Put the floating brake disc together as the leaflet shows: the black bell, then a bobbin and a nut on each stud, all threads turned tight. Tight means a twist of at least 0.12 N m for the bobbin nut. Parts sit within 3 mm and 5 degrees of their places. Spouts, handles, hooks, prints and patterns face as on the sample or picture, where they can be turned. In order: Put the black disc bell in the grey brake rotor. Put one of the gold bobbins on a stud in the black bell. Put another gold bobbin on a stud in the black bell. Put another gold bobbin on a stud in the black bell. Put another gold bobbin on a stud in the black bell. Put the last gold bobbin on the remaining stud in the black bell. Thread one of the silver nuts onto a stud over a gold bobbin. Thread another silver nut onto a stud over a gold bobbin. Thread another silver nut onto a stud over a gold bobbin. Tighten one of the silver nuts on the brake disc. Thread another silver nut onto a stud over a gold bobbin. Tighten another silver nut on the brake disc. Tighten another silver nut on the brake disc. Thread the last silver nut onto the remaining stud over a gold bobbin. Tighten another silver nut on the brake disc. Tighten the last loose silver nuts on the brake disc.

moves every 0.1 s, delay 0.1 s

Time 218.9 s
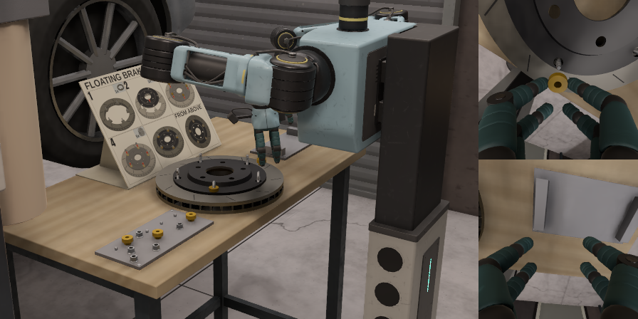C519 R541641738510599496541500591059t519463631i519538631m481537631r481463631e612578743 L523645662510599501494500600020t519518631i519481631m481486630r481514630e466572608

Lt500495499i500509498m500504499r500496499
hold
L498502498i500508498
L495506499t500496499i500506498m500499500r500501500
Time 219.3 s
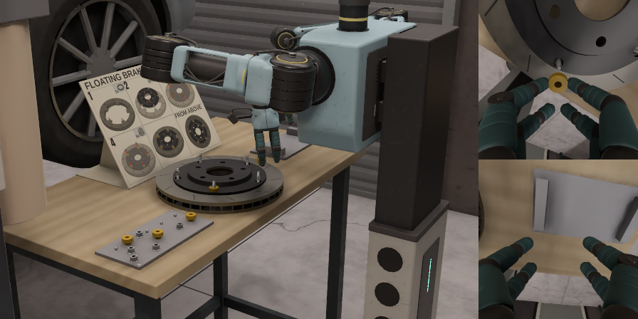C519 R541641738510599496541500591059t519463631i519538631m481537631r481463631e612578743 L523645662510599501494500600019t519517631i519482631m481489629r481510629e466572608

L494508499t500497499i500505498m500498501r500503501
L497509499t500498499i500504499m500497501
L499508498i500503499m500497501r500503501
L500508499m500497501r500503501
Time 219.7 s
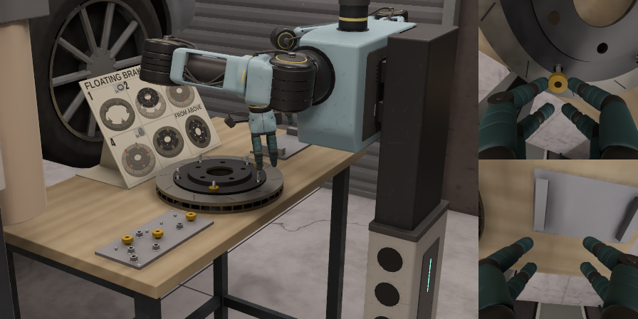C519 R541641738510599496541500591059t519463631i519538631m481537631r481463631e612578743 L521648662511599500494500600020t519518631i519481631m481487630r481513630e466574607

L500509499t500498500i500503499
L501511499
L501512498i500505499m500501500r500499500
L500513498i500504499m500500499
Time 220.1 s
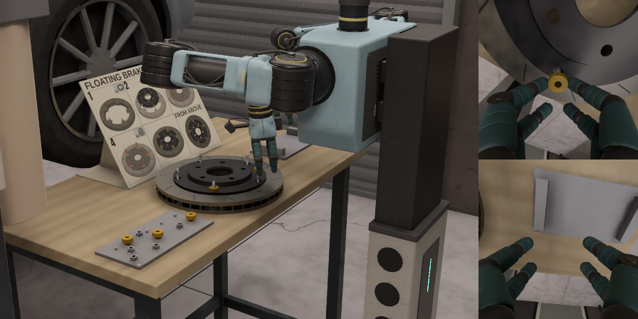C519 R541641738510599496541500591059t519463631i519538631m481537631r481463631e612578743 L521652662511599500494500600020t519518632i519481631m481485631r481515631e466576608

L500512499m500499500r500500499
L500510499i500503499r500501500
L500507499i500502499
L501505498
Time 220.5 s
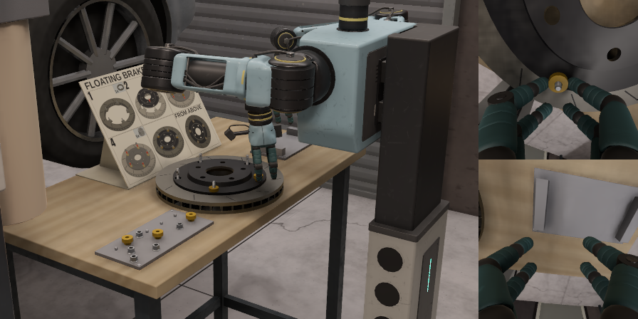C519 R541641738510599496541500591059t519463631i519538631m481537631r481463631e612578743 L521656662510599500494500600020t519518632i519481631m481485630r481514630e466578608

Lt500498499
Lr500501500
Lm500499500
L500501499t500497499i500505498m500502499r500498499
Lt500494498i500510497m500507498r500493498
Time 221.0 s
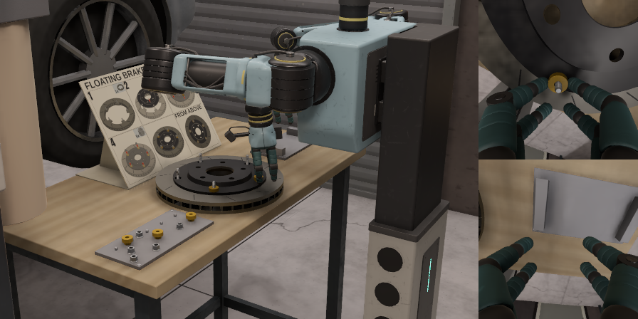C519 R541641738510599496541500591059t519463631i519538631m481537631r481463631e612578743 L521657662510599501494500600021t519518631i519481631m481484630r481515630e466578609

Lt500492498i500513496m500510497r500490497
Lt500491497i500514495m500510496r500490496
Lt500496499i500507498m500502499r500498499
L500499498t500501500i500499500m500494502r500506502
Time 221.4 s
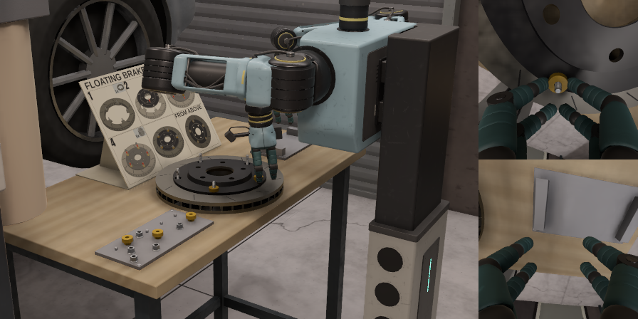C519 R542641738510599496541500591059t519463631i519538631m481537631r481463631e612578743 L521657662510599501494500600018t519517631i519482631m481493628r481507628e466578609

Lt500503500i500497500m500491502r500509502
Lt500505500i500495500m500490502r500510502
L500496499t500508500i500492500m500488501r500512501
L501492499t500506500i500495500m500490501r500510501
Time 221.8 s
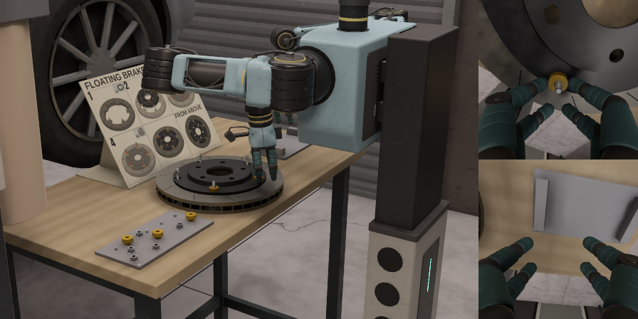C519 R541641738510599496541500591059t519463631i519538631m481537631r481463631e612578743 L521657662510599501494500600026t519521631i519479631m481484630r481515630e466578608

L498484496500498500500r500508501
L494475492500495500500m500496501r500505501e495484488
L484472483500488500500
L473475473500479500500
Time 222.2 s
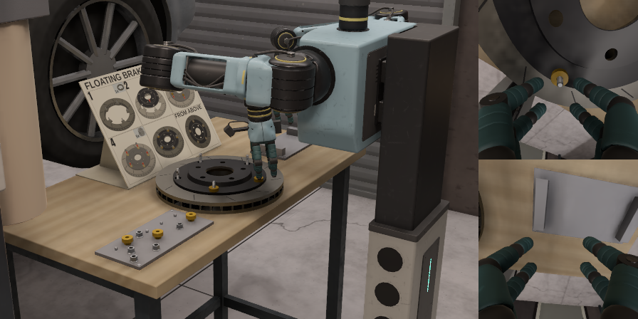C519 R542641738510599496541500591059t519463631i519538631m481537631r481463631e612577743 L520650661510599501490500600035t519526631i519475631m481476631r481524631e464573604

L463484463500472500500m500499500
L455492455500466500500m500499500r500501500
L451497451500463500500e495496423
L449500450499462500500e502500419
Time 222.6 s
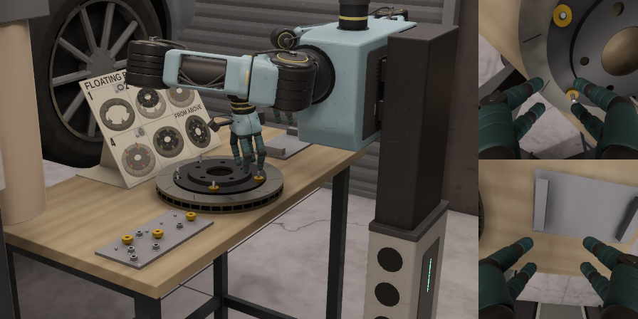C519 R541641738510599496541500591059t519463631i519538631m481537631r481463631e612577743 L506645648509599506456499590035t519526631i519475631m481475631r481525631e460571580

L450503450499462500500e511504423
L450510451499463500500e517507425
L455518455499467500500
L463527463499473500500
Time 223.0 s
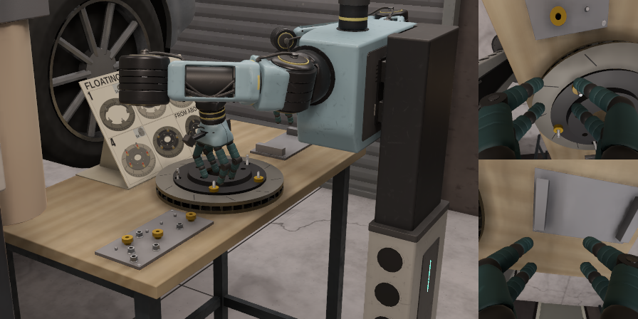C519 R541641738510599496541500591059t519463631i519538631m481537631r481463631e612577743 L488646632507599510421500561035t519526631i519475631m481475631r481526631e465573552

L475529474499482501500
L486525486499490501500
L495516493
hold
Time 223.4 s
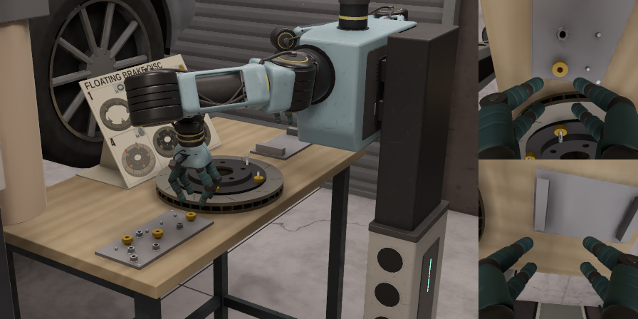C519 R541641738510599496541500591059t519463631i519538631m481537631r481463631e612577743 L479656623505599510410500543035t519526631i519475631m481475631r481526631e468577546

L500502499
hold
hold
L501500499
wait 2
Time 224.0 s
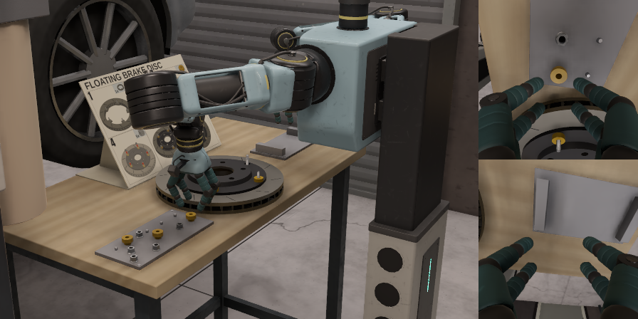C519 R541641738510599496541500591059t519463631i519538631m481537631r481463631e612577743 L479657623504599510410500543035t519526631i519475631m481475631r481526631e467577546

L501500500
hold
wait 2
L501507500
L501514500
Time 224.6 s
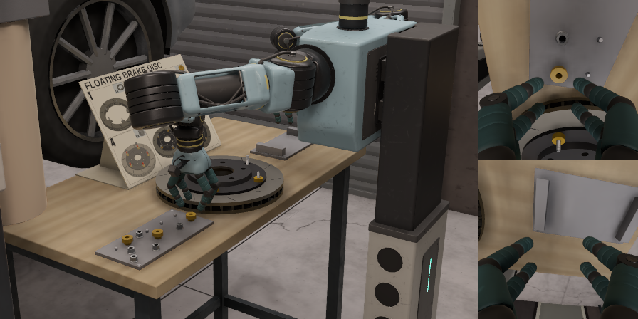C519 R541641738510599496541500591059t519463631i519538631m481537631r481463631e612577743 L479658623504599510410500543035t519526631i519475631m481475631r481526631e467577546

L501516499
L500513499
L500508499
hold
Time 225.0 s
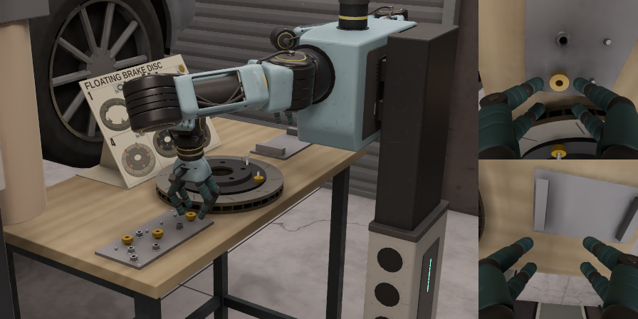C519 R541641738510599496541500591059t519463631i519538631m481537631r481463631e612577743 L479663623504599509410500543035t519526631i519475631m481475631r481526631e467579548

hold
hold
L501499500500499500500t500495500i500504500m500505500r500495500
hold
Li500504500
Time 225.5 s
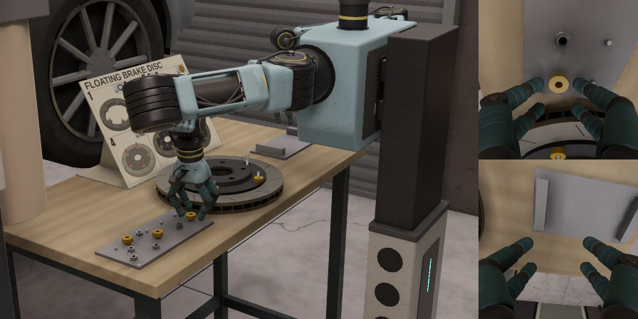C519 R541641738510599496541500591059t519463631i519538631m481537631r481463631e612577743 L479663623504599509409500542029t519522631i519477631m481477631r481523631e466579548

Lt500496500i500504500m500505500r500495500
Lt500496500i500504500m500504500r500496500
L501499499t500500501i500501500m500501500r500499500
L501494499t500492497i500512496m500512496r500488496
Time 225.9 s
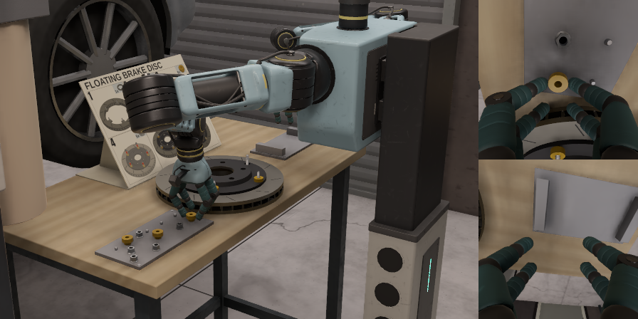C519 R541641738510599496541500591059t519463631i519538631m481537631r481463631e612577743 L479663623504599509409500542022t519519631i519480631m481482631r481518631e466579548

L502487501t500483493i500525489m500525489r500475489
L505474510t500478490i500531484m500531484r500469484
L510464523500499500500t500482492i500528486m500520489r500480489
L518460540500497500500t500485494i500524489m500512494r500488494e484482541
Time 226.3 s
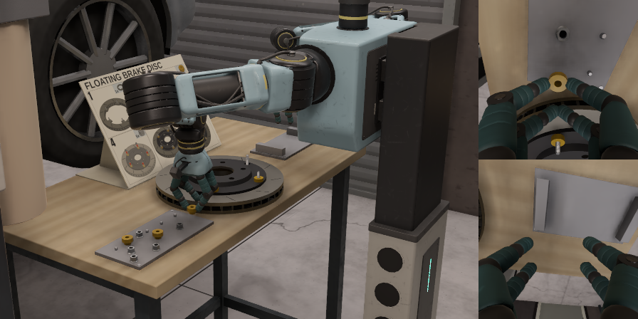C519 R541641738510599496541500591059t519463631i519538631m481537631r481463631e612577743 L480655627504599510409500541016t519516630i519483630m481495626r481505626e465576550

L524463555500496500500t500489496i500520492m500507497r500493497e481479562
L529473565500496500500t500491497i500517494m500504498r500496498
L531484569500495499500t500492498i500514495m500502499r500498499
L532493571501495499500t500494498i500512496m500501500r500499500
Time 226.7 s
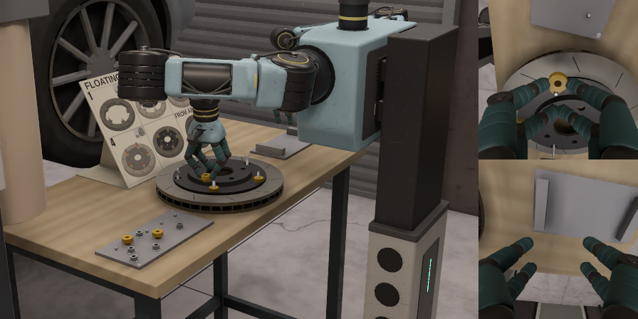C519 R541641738510599496541500591059t519463631i519538631m481537631r481463631e612577743 L489644648503600509407500537017t519516630i519483630m481494627r481506627e460570575

L532498571501495499500t500495499i500510497m500499501r500501501e507501581
L532500571501495500500t500495499i500508497m500498501r500502501
L532500570501495500500t500496499i500507498m500497501r500503501
L531500570502495500500t500497500i500505499m500495502r500504502
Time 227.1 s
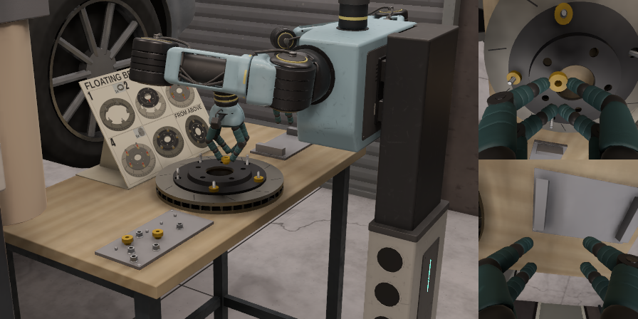C519 R541641738510599496541500591059t519463631i519538631m481537631r481463631e612577743 L501644674503600508405501531018t519517631i519482630m481492628r481508628e464571604

L530500567502495500500t500498500i500504499m500495502r500505502
L525500557502496500500m500495502r500505502e533507552
L520500544502497500500t500498499i500503499m500496501r500504501
L512501527502498500500i500502500r500503501
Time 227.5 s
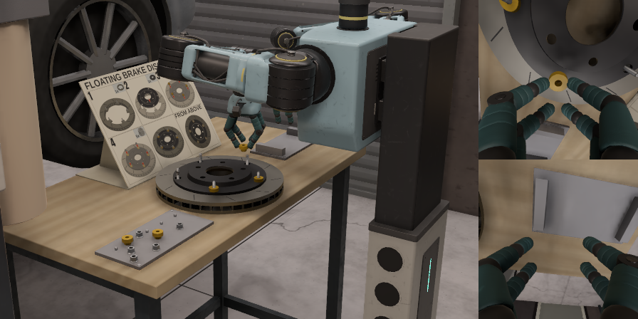C519 R542641738510599496541500591059t519463631i519538631m481537631r481463631e612577743 L511644696503600509403501526019t519518631i519482631m481487630r481513630e476574623

L505502513t500499500m500498501
L500502504
Lt500498499i500505498m500501499r500499499
Li500504499m500501500
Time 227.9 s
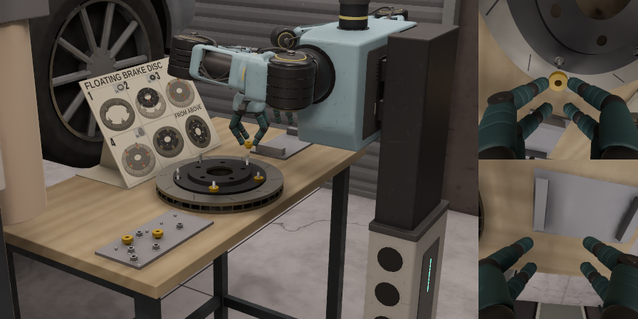C519 R541641738510599496541500591059t519463631i519538631m481537631r481463631e612577743 L512645699503599510403500525020t519518632i519482631m481485631r481514630e478575626

Lt500497499i500504499r500499500
Lt500496499i500505499m500501500r500499500
Lt500494499i500509497m500505498r500495499
Lt500495499r500496499
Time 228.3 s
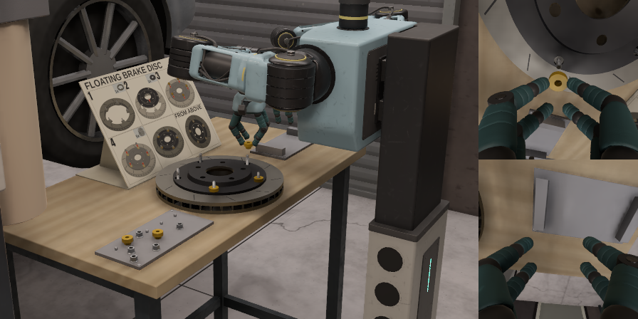C519 R542641738510599496541500591059t519463631i519538631m481537631r481463631e612577743 L512645699503599510403500525019t519517631i519482631m481487630r481513630e478575626

Lt500496499i500507498m500502499r500498499
L499499498t500497499i500505498m500499500r500502500
Lt500498499i500504499m500497501r500503501
Lr500503501
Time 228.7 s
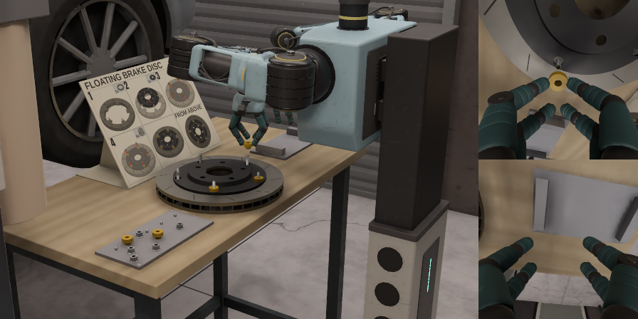C519 R541641738510599496541500591059t519463631i519538631m481537631r481463631e612577743 L512645699503599510403500525019t519517631i519482631m481489629r481512629e478575626

Li500503499m500497501r500503501
Lt500498500m500498501
Lm500498501
L500501496i500505499m500500501r500499500
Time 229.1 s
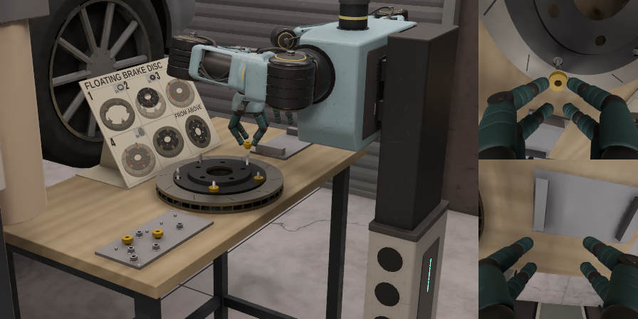C519 R541641738510599496541500591059t519463631i519538631m481537631r481463631e612577743 L512645699503599510403500525020t519518631i519482631m481486630r481514630e478575625

L499503493i500504499r500500501
L499506492
L500507495i500503499m500499500r500501500
L500508497
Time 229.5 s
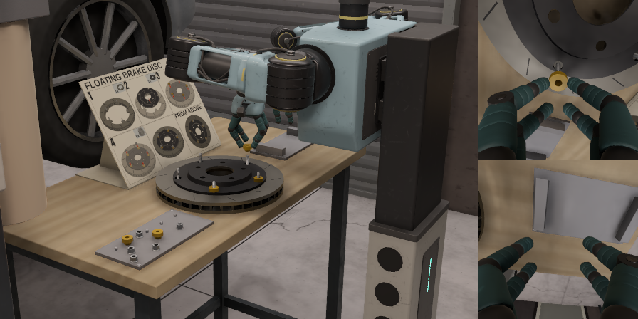C519 R541641738510599496541500591059t519463631i519538631m481537631r481463631e612577743 L512647698503599510403500525020t519518632i519482631m481486631r481514631e477576624

L500508499
L500509499i500502499r500501500
L500510499
L500512498
